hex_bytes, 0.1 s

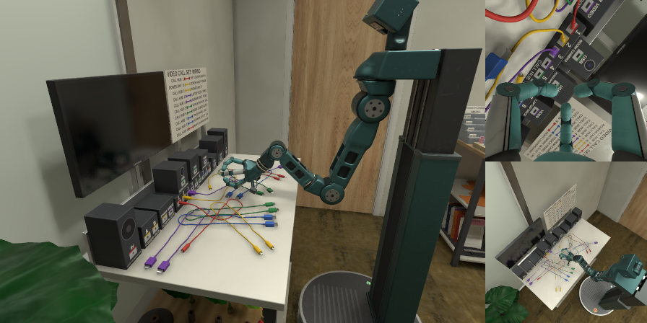R -90 430 1006, -99 15 3, -15 -98 -12, 29, tips 0 -23 137, 19 11 136, -20 12 136. Base. Camera 535, 0 35 94, 100 1 0

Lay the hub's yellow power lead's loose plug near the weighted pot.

7E47E77FF8018566ACCDB800800800800800800800800800800800800
